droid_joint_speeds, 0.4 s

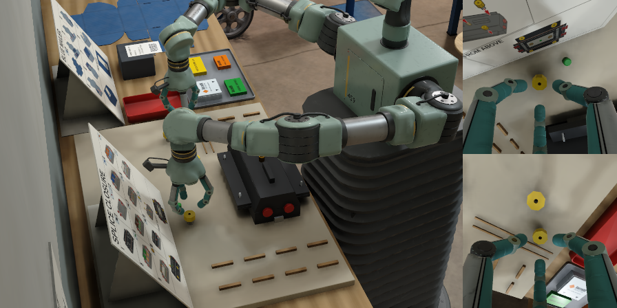R joints 109 64 -114 105 -114 98 -70, 456 -384 92, 0 0 -100, -18 -98 0, 44, tips 0 -30 146, 26 15 146, -26 15 146. L joints 99 2 -108 60 -102 96 -64, 590 -9 92, 0 0 -100, 0 -100 0, 44, tips 0 30 147, 26 -15 147, -26 -15 147. Torso joints 315. Base. Camera 1017 1237 1291, -31 -71 -62, -91 42 -2

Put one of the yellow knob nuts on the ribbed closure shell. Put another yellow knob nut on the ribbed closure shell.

[-0.20, 0.01, 0.00, 0.00, -0.02, -0.23, 0.08, 0.70, 0.000, 0.005, 0.000, -0.003, -0.003, 0.000, 0.004, -0.002, 0.000, -0.14, -0.01, -0.02, -0.02, -0.05, -0.13, 0.06, 0.70, 0.000, -0.005, 0.000, -0.005, 0.002, 0.000, 0.004, 0.002, 0.001, 0.000, 0.000, 0.000, 0.000]
